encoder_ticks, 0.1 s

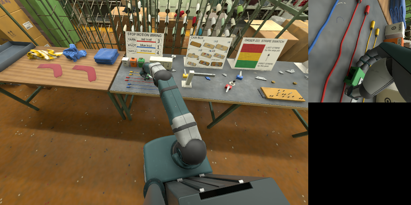R joints -9 69 53 22 -47, 814 111 22, 22 -41 -88, 68 71 -16, 53, tips 15 12 124, 21 80 125, 4 81 125. Torso joints 619. Base. Camera 9 162 758, 55 -9 -83, -16 -99 0
1940,2836,2647,2296,1508,53,15,12,124,21,80,125,4,81,125,619,0,0,2048

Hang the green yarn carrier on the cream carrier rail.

1942,2839,2647,2295,1507,45,15,17,124,22,75,125,4,77,125,618,0,0,2048
